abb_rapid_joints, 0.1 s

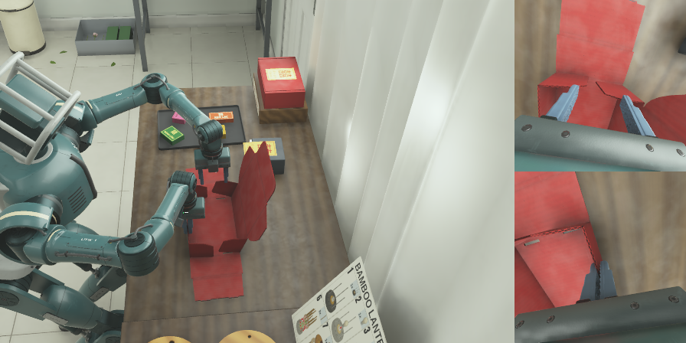R joints 103 22 -104 100 -80 79 -15, 427 -45 60, 0 0 -100, -100 -3 0, 3. L joints 96 31 -91 88 -86 92 -30, 509 135 92, 2 1 -100, 100 7 2, 67. Torso joints 244. Base. Camera 536 -1081 1341, 7 71 -71, 100 -6 3
T_ROB_R: MoveAbsJ [102.9,21.9,-104.0,100.4,-79.8,79.2,-15.4], vmax, fine, tool0;
T_ROB_R: g_MoveTo 3.4;
T_ROB_L: MoveAbsJ [95.9,31.4,-91.3,87.9,-86.3,91.5,-29.7], vmax, fine, tool0;
T_ROB_L: g_MoveTo 67.4;
Set_torso [244.1];
Set_base [0.0,0.0,0.0];

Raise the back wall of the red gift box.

T_ROB_R: MoveAbsJ [102.2,21.6,-104.7,99.9,-80.5,78.5,-14.4], vmax, fine, tool0;
T_ROB_R: g_MoveTo 0.0;
T_ROB_L: MoveAbsJ [95.2,31.2,-91.6,87.7,-85.8,91.6,-29.9], vmax, fine, tool0;
T_ROB_L: g_MoveTo 67.1;
Set_torso [243.2];
Set_base [-0.1,0.0,0.0];
